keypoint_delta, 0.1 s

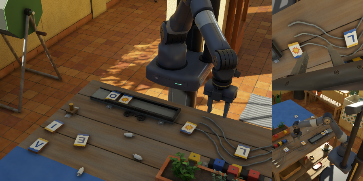R 310 843 1119, 1 100 -1, 84 -1 -54, 51. Base. Camera 962, 0 56 83, 100 0 0

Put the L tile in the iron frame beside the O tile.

R513505486488500506513500493 B500500500
